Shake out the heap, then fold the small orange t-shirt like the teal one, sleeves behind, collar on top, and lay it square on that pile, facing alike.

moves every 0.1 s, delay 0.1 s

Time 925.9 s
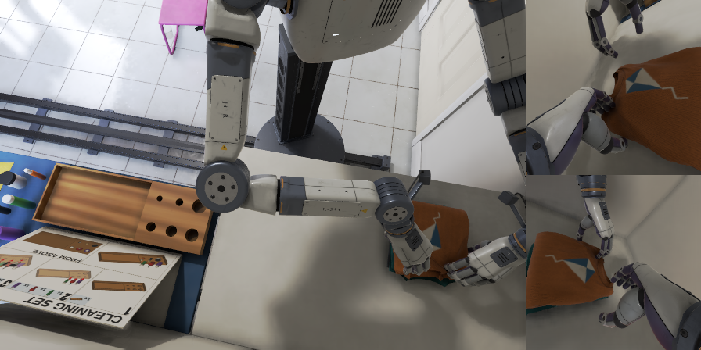C572 R580692265504600496568495427065t515507625i521586626m504587625r487588621l472589609e478639292 L623706258495600497583505555065t515493624i521413625m504413625r488413622l472411609e642656350

L503501498
L503500497
L503500497i500501500
L503500497m500501499
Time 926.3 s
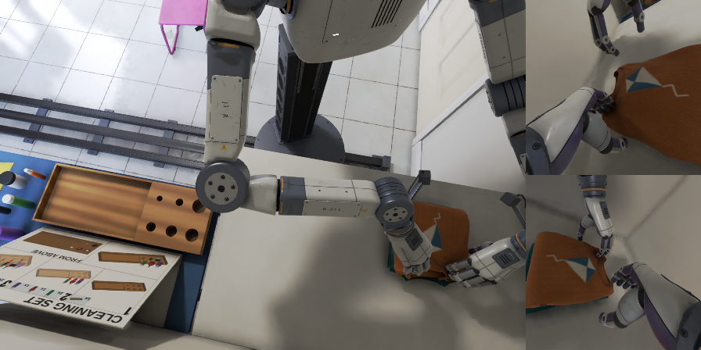C572 R580692265504600496568495427065t515507625i521586626m504587625r487588621l472589609e478639292 L624706257495600497583505555066t515493624i522413626m504412626r488413622l472411609e642656349

L503501498
L502500498i499501499
L502499498
L502497498
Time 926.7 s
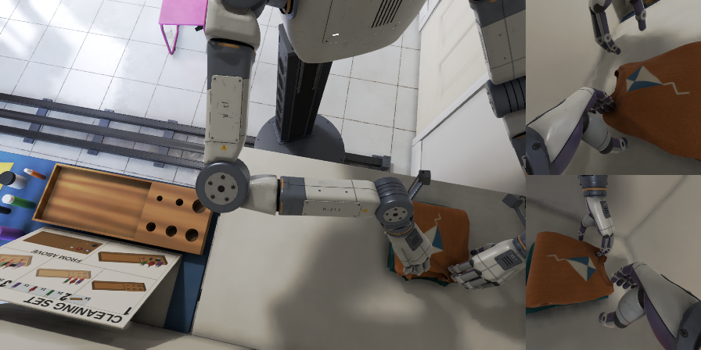C572 R580692265504600496568495427065t515507625i521586626m504587625r487588621l472589609e478639292 L625706256495600497583505555065t515493624i521414625m504413625r488413622l472411609e642655348

L502496499
L501493499i500499500
L500490500
L500485500
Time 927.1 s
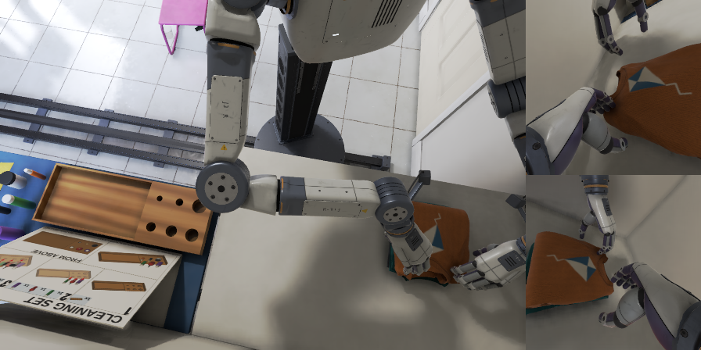C572 R580692265504600496568495427065t515507625i521586626m504587625r487588621l472589609e478639292 L625704256495600497583505555065t515493624i521414625m504413625r488413622l472411609e643654348

L500481500
L500479500
L500479500
L500481500
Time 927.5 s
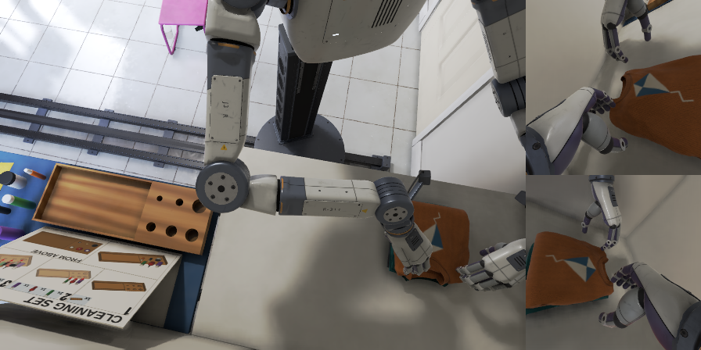C572 R580692265504600496568495427065t515507625i521586626m504587625r487588621l472589609e478639292 L625696256496600497583505555065t515493624i521413625m504413625r488413622l472411609e645653348

L500484500
L500488500
L500492500
hold
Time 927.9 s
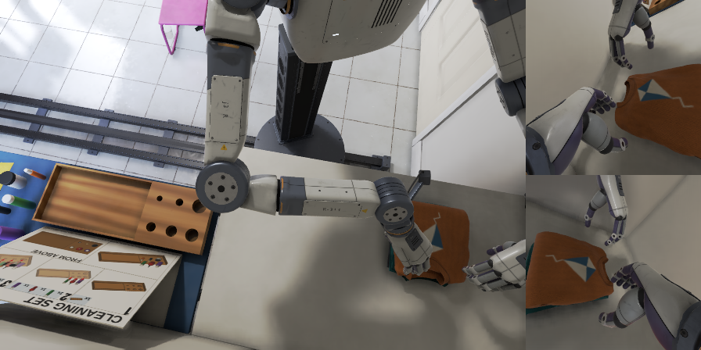C572 R580692265504600496568495427065t515507625i521586626m504587625r487588621l472589609e478639292 L626691256496600497583505555065t515493624i521413625m504413625r488413622l472411609e646652348

hold
hold
R496496501499501500500t500494500i500507500m500506500r500506500l500506498 L500495502t500505500i500495500m500495500r500495500l500495498
R491492503499502499500t500482499i500518499m500518500r500514500l500515494 L499491506499499501500t500516500i500483500m500483500r500483500l500488495
R484486505498503499500t500482498i500518498m500518500r500518500 L499485509499497502500t500518499m500482500r500481500l500488495
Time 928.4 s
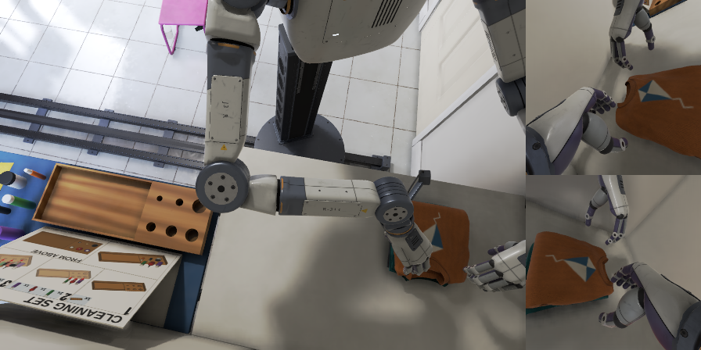C572 R579691265504600496567494426071t515504625i521590626m504590625r487591622l472592608e477639293 L626690256495600497583505555070t515496624i521410625m504411625r488410622l472408608e647652349

R480483507498504498500i500511498 L498482512499497502500m500486500l500490495
R477480508498505498500l500504498 L499478513498496502500i500496499l500495497
R475479508498506498500t500498500i500501500 L499478514498496502500
R475478508498506498500 L499478515498496503500
